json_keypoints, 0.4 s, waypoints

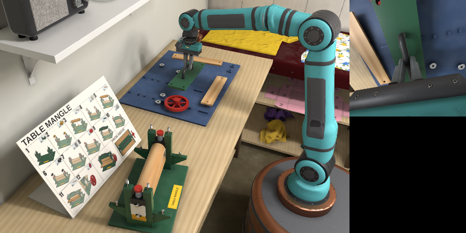R 708 -193 117, 0 5 -100, 100 -7 0, 14. Base. Camera 299 1205 934, 25 -75 -61, -94 -33 1
{"arm": {"points": [707.4, -198.6, 236.4, 691.2, -191.6, 116.6, 724.7, -194.1, 116.6]}, "base": [0.0, 0.0, 0.000]}

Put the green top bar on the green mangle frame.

{"arm": {"points": [689.0, -51.2, 314.7, 679.2, -46.1, 194.8, 699.2, -46.7, 194.8]}, "base": [0.0, -0.2, 0.000]}
